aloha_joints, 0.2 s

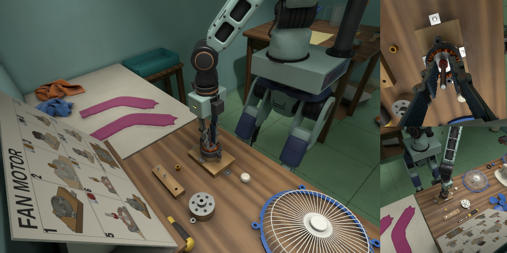R joints -39 44 -47 122 56 38 44, 435 -1 855, 0 1 -100, -100 3 0, 23. Torso joints 380. Base. Camera 789 385 1338, -46 -63 -63, -76 65 -10
[-0.675, 0.770, -0.818, 2.130, 0.972, 0.671, 0.769, 0.16, 0.380, 0.000, 0.000, 0.000]

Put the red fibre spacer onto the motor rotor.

[-0.678, 0.768, -0.823, 2.127, 0.967, 0.676, 0.775, 0.22, 0.380, 0.000, 0.000, 0.000]
